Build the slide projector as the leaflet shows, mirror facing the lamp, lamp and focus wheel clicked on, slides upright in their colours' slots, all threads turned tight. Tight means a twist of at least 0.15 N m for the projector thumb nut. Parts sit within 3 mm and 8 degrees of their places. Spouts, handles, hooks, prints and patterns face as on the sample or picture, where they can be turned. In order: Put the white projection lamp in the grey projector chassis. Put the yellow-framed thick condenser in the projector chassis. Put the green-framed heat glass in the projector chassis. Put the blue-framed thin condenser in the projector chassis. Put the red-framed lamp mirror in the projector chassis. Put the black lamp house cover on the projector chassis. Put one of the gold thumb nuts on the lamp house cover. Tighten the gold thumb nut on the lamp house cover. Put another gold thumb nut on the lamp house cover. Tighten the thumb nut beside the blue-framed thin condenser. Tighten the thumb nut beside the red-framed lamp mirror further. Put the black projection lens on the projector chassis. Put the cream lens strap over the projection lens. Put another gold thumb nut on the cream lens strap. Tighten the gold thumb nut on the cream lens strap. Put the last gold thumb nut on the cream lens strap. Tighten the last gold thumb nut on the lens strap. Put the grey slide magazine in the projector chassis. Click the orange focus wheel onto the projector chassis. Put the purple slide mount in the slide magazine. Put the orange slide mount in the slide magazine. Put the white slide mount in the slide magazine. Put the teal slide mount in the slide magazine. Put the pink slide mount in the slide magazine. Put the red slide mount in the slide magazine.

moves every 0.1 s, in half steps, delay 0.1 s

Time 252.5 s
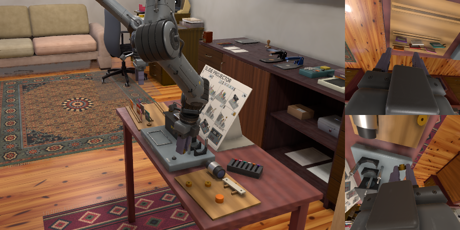C524 R508662536483597515434500425020e489549470 L459645690500600500528500404059e401526694

R489498515512518514500
R489498517512518512500
R490498518512518512500
R490500518512520512500
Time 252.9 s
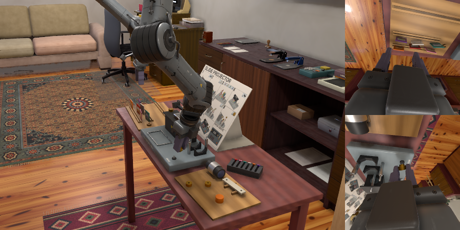C524 R506662539477594526424500435020e486550472 L459645690500600500528500404059e401526694

R491498516513520510500
R491498516513518510500
R491498516515518511500
R492498518516518509500
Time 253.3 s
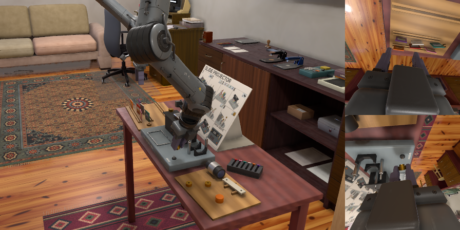C524 R504661543474588540415499447020e483551474 L459645690500600500528500404059e401526694

R491498516514518508500
R490498518514518508500
R493498517517520507500
R493496517517520507500
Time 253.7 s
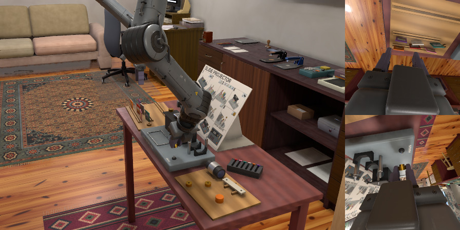C524 R502661547476581553409500459020e480551475 L459645690500600500528500404059e401526694

R491496516517518507500
R493498517516518504500e489500506
R493498517516518504500
R493496517517520505500
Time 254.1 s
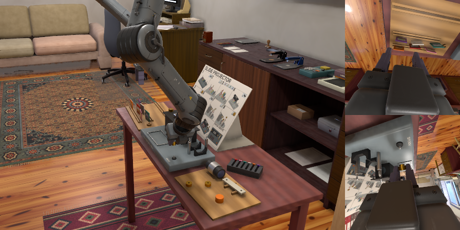C524 R501660550481573566404500472020e477551477 L459645690500600500528500404059e401526694

R493496517517520505500
R493496517516518502500
R496496516516518502500
R496498516516518502500
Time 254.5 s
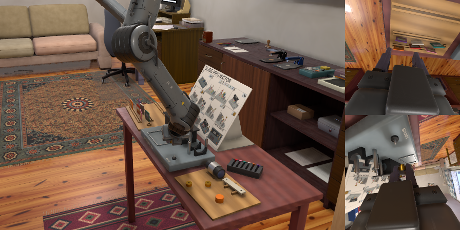C524 R499660554488564576401500485020e474552479 L459645690500600500528500404059e401526694

R496498516517520501500
R496496516517520501500
R494496515517518501500
R496496516518518499500
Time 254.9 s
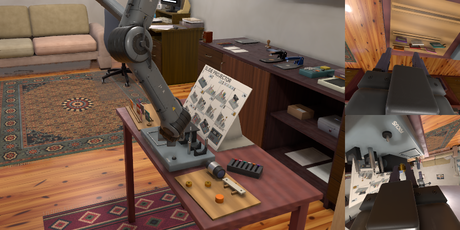C524 R498659557500554584400500500020e471553483 L458645690500600500528500404059e401526694

R496500516516518498500
R496506514515516500500
R496524509511510500500
R500540504504506500500
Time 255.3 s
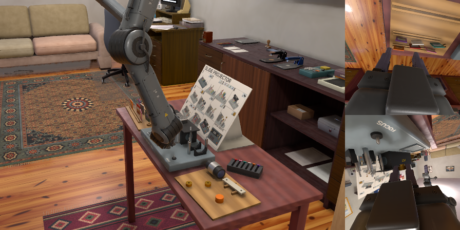C524 R497660560511543590401499512020e470555488 L458645690500600500528500404059e401526694

R501544503
R500538500500500500500
R501522498
R501508498
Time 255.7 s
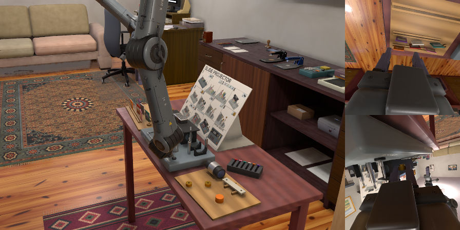C524 R498669561513542590401500514020e482562496 L459645690500600500528500404059e401526694

hold
hold
R499510502
R497520501
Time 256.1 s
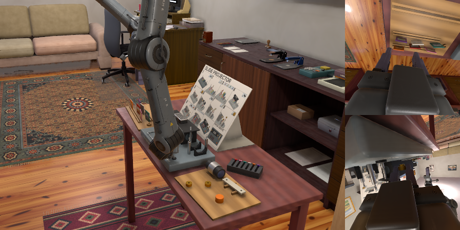C524 R497670560512542590401500514020e483562497 L458645690500600500528500404059e401526694

R501520503
R502514501500500500514
hold
R498502499
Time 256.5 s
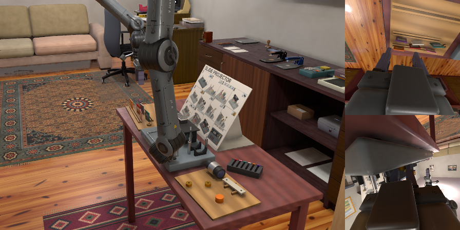C524 R498673561513542590401500514020e489564501 L459645690500600500528500404059e401526694

hold
hold
hold
hold
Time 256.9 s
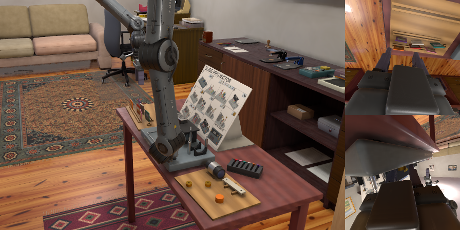C524 R497673561513542590401500514034e489564501 L459645690500600500528500404059e401526694

hold
R498488490
R498476480
R494470472497498501500
R497470477496496500500
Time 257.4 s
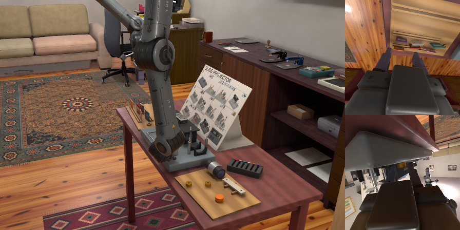C524 R497670558512542590401500514034e482561494 L458645690500600500528500404059e401526694

R496480488491490501500
R497492497487486501500
R498500504482480501500
R495504507478476502500
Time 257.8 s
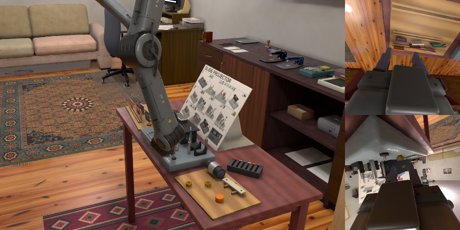C524 R496666555504550586400500505034e475557488 L459645690500600500528500404059e401526694

R496504505477474499500
R494504504475474498500
R497502503476474496500
R498502504476474495500e509496484
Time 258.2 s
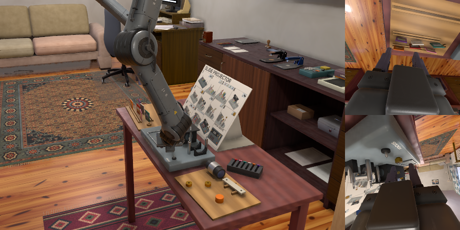C524 R495667556490563577401499488034e474556486 L459645690500600500528500404059e401526694

R498504504476474495500
R497502503476474495500
R498502504477474493500
R498502504478472491500
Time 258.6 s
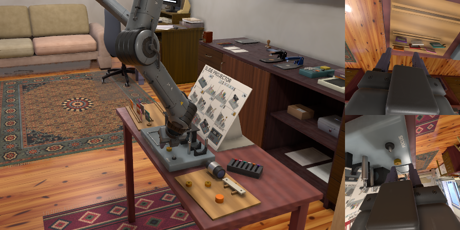C524 R495667557478578559406499466034e476555483 L459645690500600500528500404059e401526694

R501502503479472489500
R501502503479474489500
R501502503479474487500
R501502503479474487500
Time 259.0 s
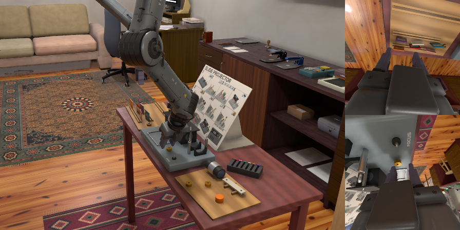C524 R495668558475588540415500447034e479556484 L459645690500600500528500404059e401526694

R501502503480474485500
R503500503481474483500
R504500502483474484500
R506500502484474482500
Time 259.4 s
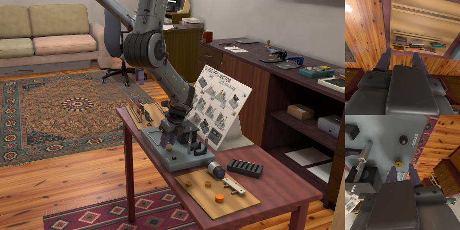C524 R495668558479595524426500433034e481557485 L459645690500600500528500404059e401526694

R505500504484474480500
R504500506484474480500
R505500504486474481500e543508505
R507500505488476482500
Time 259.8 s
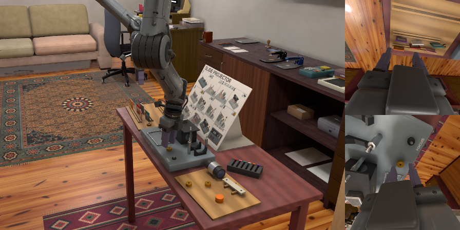C524 R496668559489599508441500420034e486558485 L459645690500600500528500404059e401526694

R506500502491482485500
R502500501494488489500
hold
hold
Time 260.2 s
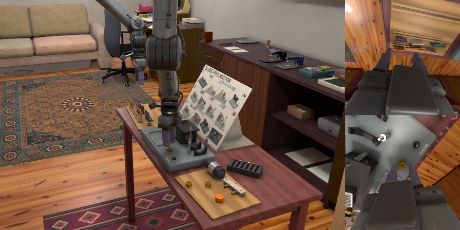C524 R497668560500600500453500412034e494559487 L459645690500600500528500404059e401526694

hold
hold
R501506503
R501516503
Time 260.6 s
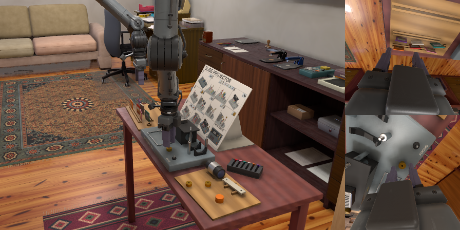C524 R497668559500600500453500412034e494559487 L459645690500600500528500404059e401526694

R501522503
R499524502
R499522502
R499520502
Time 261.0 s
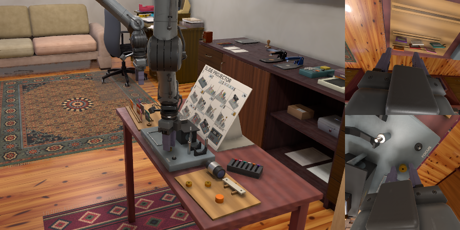C524 R497673560500600500453500412034e494561490 L459645690500600500528500404059e401526694

R501512498500498500500
hold
hold
R499500502500500500466
hold
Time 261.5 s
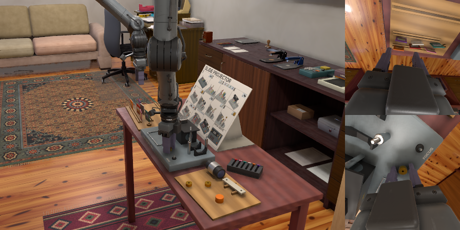C524 R497675560500600500454500411034e494561491 L459645690500600500528500404059e401526694

R500500500
hold
hold
hold
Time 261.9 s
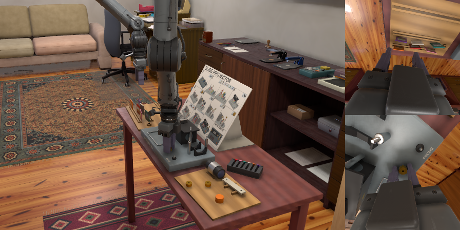C524 R497675560500600500454500411022e494561491 L459645690500600500528500404059e401526694

hold
hold
R500482500500498500500
R502462501500494500500
R504452500499482502500
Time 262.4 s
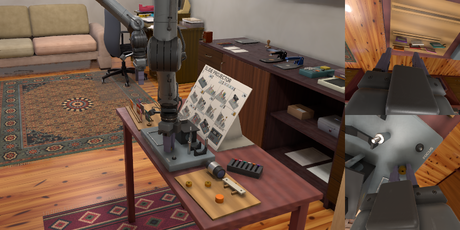C524 R497673560500600500455500411022e494560489 L459645690500600500528500404059e401526694

R506450502499472502500e526488474
R508450506500468500500
R512452507500468500500
R513456510500466500500
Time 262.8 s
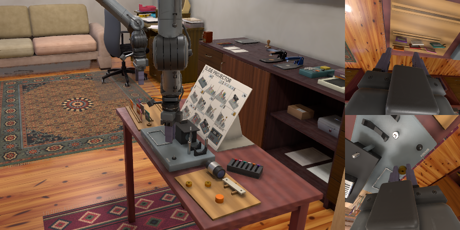C524 R499663561500600500471500404022e498558485 L459645690500600500528500404059e401526694

R519458512500466500500
R524462514500466500500
R526464515500466500500
R530468517500466500500
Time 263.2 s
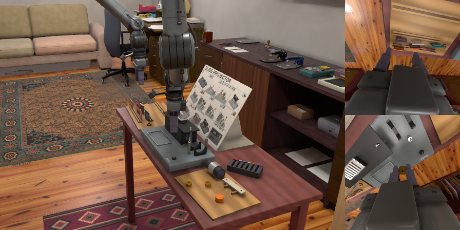C524 R503653563500600500497500400022e502557483 L459645690500600500528500404059e401526694

R533474520500466500500
R536478523500466500500
R538480522500466500500
R538484522500466500500e507512529
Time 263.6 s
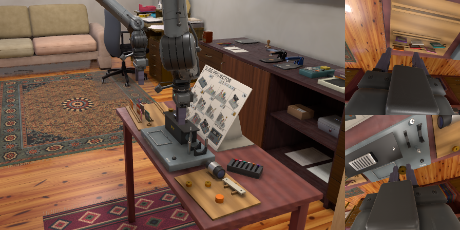C524 R511647568500600501527500404022e503559487 L459645690500600500528500404059e401526694

R538490522498468499500
R533504520498470499500
R522518515500474500500
R512524507500484500500
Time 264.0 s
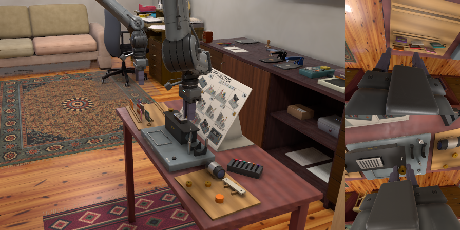C524 R518645572500600500547500412022e506561492 L459645690500600500528500404059e401526694

R506524502500492500500
R500516500
hold
hold
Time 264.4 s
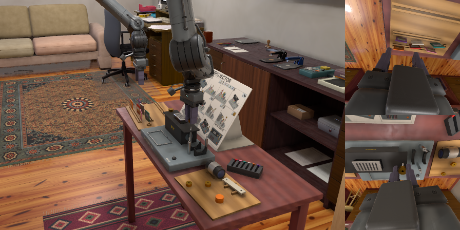C524 R519650573500600500554500416022e510561494 L459645690500600500528500404059e401526694

hold
R498510499
R498522499
R500524500502500501500
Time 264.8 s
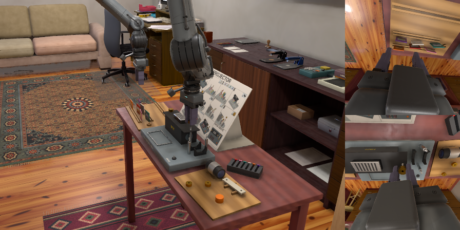C524 R519653573500600500554500416022e511561494 L459645690500600500528500404059e401526694

R500522500
R501520498
R500518500
R500510500
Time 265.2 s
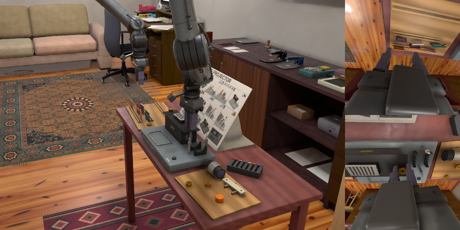C524 R519657573500600501554501416022e513561495 L459645690500600500528500404059e401526694

hold
hold
R500502500500528500500
R500502500500560500500
R500502500500584500500e448508500
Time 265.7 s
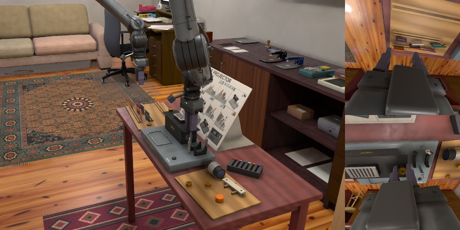C524 R519657573500600501547501412022e511561495 L459645690500600500528500404059e401526694

R500502500499598502500
R500502500499602502500
R500502500500604500500
R500502500500606500500e440504514
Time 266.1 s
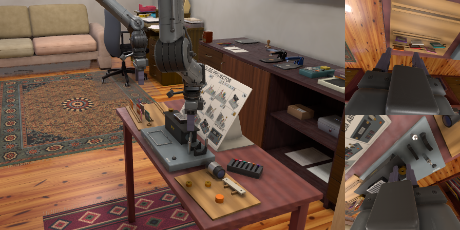C524 R519657573500600501480501402022e498563495 L458645690500600500528500404059e401526694

R500502500499606502500
R500502500499606502500
R498502499499604502500e445500527
R498502499499606502500
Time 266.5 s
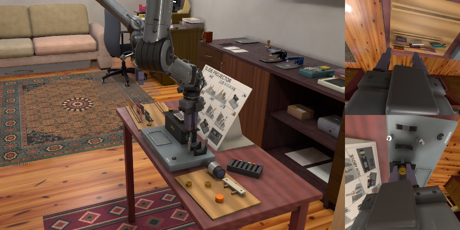C524 R519657573500600500411501454022e482563500 L458645690500600500528500404059e401526694

R498502499499606502500
R498502499499606502500
R498502499501602503500e450496547
R498502499501588503500e451494551
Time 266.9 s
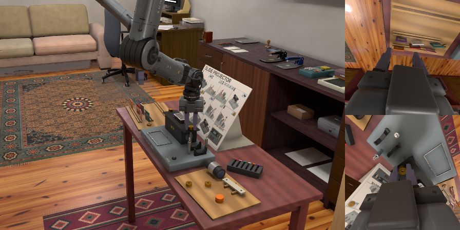C524 R519657573500600500405500530022e471563509 L459645690500600500528500404059e401526694

R498502499499572502500e452492558
R498502499499542502500
R496502498500516500500
hold
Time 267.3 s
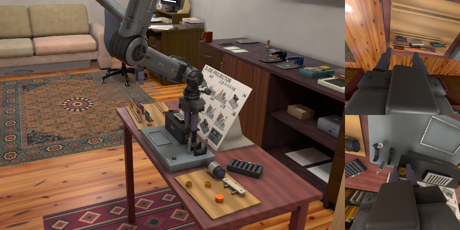C524 R520657573500600500425500566022e465562516 L459645690500600500528500404059e401526694

hold
R498502499499502502510
R498502499499500502506
R498502499500476500500
